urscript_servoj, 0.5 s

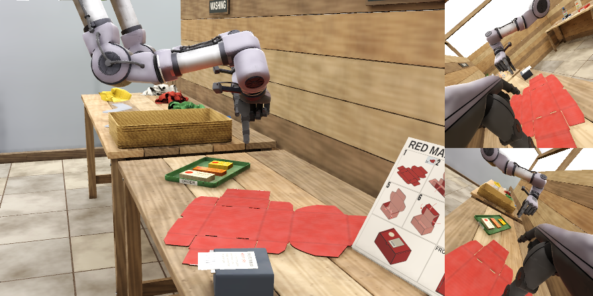R joints 17 12 86 63 -95 -77, 486 -192 264, 2 24 -97, 8 97 24, 72, tips 15 -12 123, 26 105 125, 5 43 74, -11 40 66, -27 38 60. L joints 13 -3 93 49 -96 -75, 466 96 264, 2 -24 -97, -8 97 -24, 72, tips 15 12 123, 26 -105 125, 5 -43 75, -11 -40 66, -27 -38 60. Torso joints 702. Base. Camera 443 -1520 523, -2 97 -23, 100 2 1
servoj([0.3015, 0.2025, 1.5046, 1.0909, -1.6617, -1.3422]) # right
rq_move(65) # right
set_thumb([0.015, -0.012, 0.123]) # right
set_index([0.026, 0.105, 0.125]) # right
set_middle([0.005, 0.043, 0.074]) # right
set_ring([-0.011, 0.040, 0.066]) # right
set_little([-0.027, 0.038, 0.060]) # right
servoj([0.2348, -0.0475, 1.6175, 0.8469, -1.6827, -1.3010]) # left
rq_move(65) # left
set_thumb([0.015, 0.012, 0.123]) # left
set_index([0.026, -0.105, 0.125]) # left
set_middle([0.005, -0.043, 0.075]) # left
set_ring([-0.011, -0.040, 0.066]) # left
set_little([-0.027, -0.038, 0.060]) # left
set_torso([0.702])
set_base([0.000, 0.000, 0.0000])

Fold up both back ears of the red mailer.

servoj([0.2975, 0.2002, 1.5079, 1.0885, -1.6628, -1.3411]) # right
set_index([0.026, 0.104, 0.124]) # right
servoj([0.2298, -0.0449, 1.6231, 0.8496, -1.6830, -1.2998]) # left
set_index([0.026, -0.104, 0.124]) # left
set_base([0.087, -0.040, -0.2001])
